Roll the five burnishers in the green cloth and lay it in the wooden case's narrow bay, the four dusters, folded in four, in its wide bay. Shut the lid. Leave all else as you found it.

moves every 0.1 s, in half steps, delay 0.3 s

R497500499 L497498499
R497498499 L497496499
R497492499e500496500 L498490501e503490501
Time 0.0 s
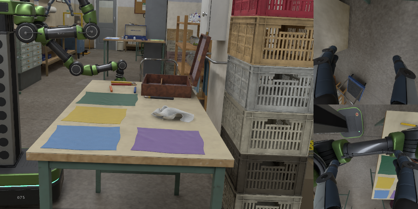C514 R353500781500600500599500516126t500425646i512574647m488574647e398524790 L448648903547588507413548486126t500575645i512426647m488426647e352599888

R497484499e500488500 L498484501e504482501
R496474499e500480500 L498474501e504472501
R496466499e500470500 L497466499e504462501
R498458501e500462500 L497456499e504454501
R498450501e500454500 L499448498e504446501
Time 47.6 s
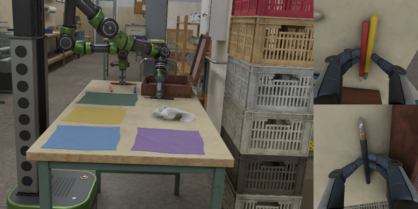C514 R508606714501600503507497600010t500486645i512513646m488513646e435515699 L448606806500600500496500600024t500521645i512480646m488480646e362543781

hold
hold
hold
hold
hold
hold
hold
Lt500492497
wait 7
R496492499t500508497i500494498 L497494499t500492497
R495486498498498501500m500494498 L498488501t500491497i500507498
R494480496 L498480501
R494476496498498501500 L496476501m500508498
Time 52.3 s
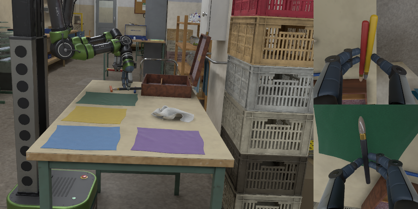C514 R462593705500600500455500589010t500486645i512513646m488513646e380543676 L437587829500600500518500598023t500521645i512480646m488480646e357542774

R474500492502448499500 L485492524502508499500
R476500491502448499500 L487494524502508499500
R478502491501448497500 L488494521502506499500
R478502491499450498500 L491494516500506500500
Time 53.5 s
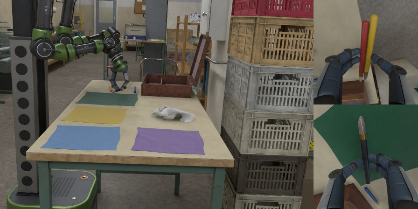C514 R452594702500600500404500528010t500486645i512513646m488513646e360543664 L434585837500600500528500596023t500520645i512480646m488480646e359542771

R490504497500478500500
R493504498500484500500
R493508498500488500500
R493514498
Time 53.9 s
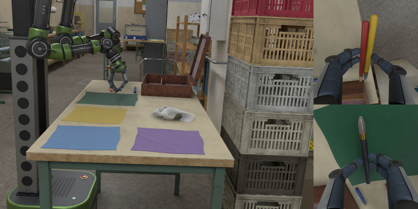C514 R451595701500600500401500511010t500486645i512513646m488513646e357542663 L434585837500600500527500596023t500520645i512480646m488480646e359542771

R493522498500494500500
R495528498
R496532499500496500500
R496534499
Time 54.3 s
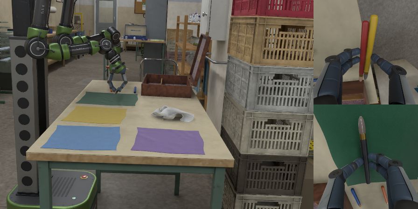C514 R450597701500600500400500505010t500486645i512513646m488513646e355542663 L434585837500600500527500596023t500520645i512480646m488480646e359542771

R496530499
R496526499500498500500
hold
hold
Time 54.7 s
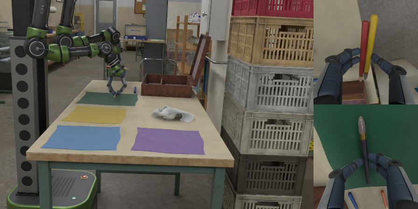C514 R449602701499600500400499503010t500486645i512513646m488513646e355542663 L434585837500600500527500596023t500520645i512480646m488480646e359542771

R500502500
hold
hold
hold
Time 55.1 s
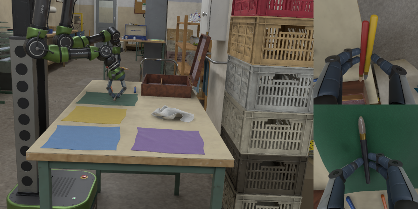C514 R449604701499600500400499502010t500486645i512513646m488513646e355542663 L434585837500600500527500596023t500520645i512480646m488480646e359542771

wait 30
R497502499
hold
R497504499
hold
R498504501
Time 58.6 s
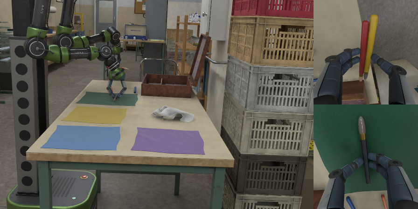C514 R449605701499600500400499502010t500486645i512513646m488513646e355542663 L434585837500600500527500596023t500520645i512480646m488480646e359542771

R498504501
R498504501
hold
hold
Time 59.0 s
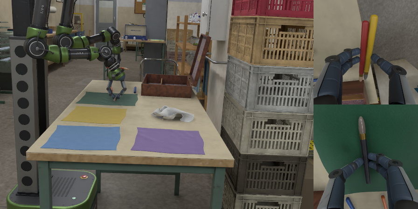C514 R449605701499600500400499502010t500486645i512513646m488513646e355542663 L434585837500600500527500596023t500520645i512480646m488480646e359542771

hold
hold
Rt500507497i500495498m500495498
Rt500503499i500498499m500498499
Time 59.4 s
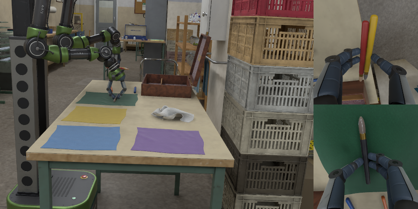C514 R449606701499600500400499502010t500486645i512513646m488513646e355542663 L434585837500600500527500596023t500520645i512480646m488480646e359542771

Rt500499500i500501500m500501500
Rt500498500i500502500m500502500
R499502498t500498500i500502500m500502500
hold
Rt500497500i500503500m500503500
hold
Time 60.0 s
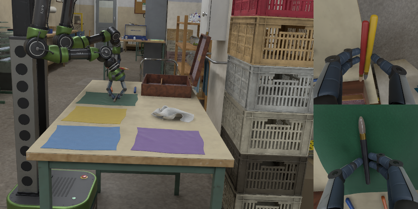C514 R449606701499600500400499502013t500484645i512515646m488515646e355542663 L434585837500600500527500596023t500520645i512480646m488480646e359542771

Rt500496500m500503500
Rt500496501i500502501
Rt500494501i500503501m500503501
Rt500494501
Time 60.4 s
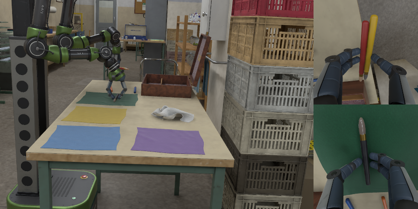C514 R449606701499600500400499502019t500482645i512517646m488518646e355542663 L434585837500600500527500596023t500520645i512480646m488480646e359542771

Rt500492501i500505500m500504500
Rt500493501i500505500m500504500
Rt500494501m500504500
Ri500502500m500502500
Rt500496500m500501500
